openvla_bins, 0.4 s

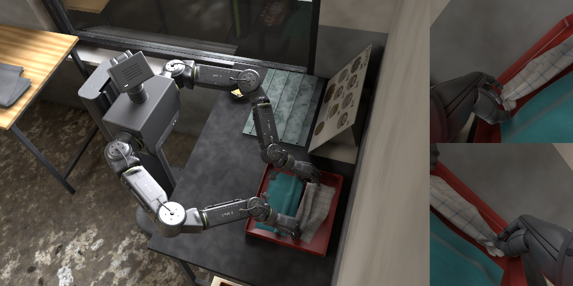R 298 323 1438, 47 61 64, 80 0 -59, 0, tips 11 40 102, 19 44 106, 1 45 105, -10 39 103, -24 40 92. L 372 158 1540, 47 61 64, -80 0 59, 32, tips 8 -17 104, 18 -76 105, 3 -48 105, -11 -48 103, -24 -76 91. Base. Camera 1422, -14 -56 -81

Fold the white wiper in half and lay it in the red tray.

125 126 128 128 128 128 0 124 96 146 131 156 139 126 147 133 126 145 130 126 143 129 125 126 128 128 128 128 101 128 128 128 128 128 128 128 128 128 128 128 128 128 128 128 128 128 128
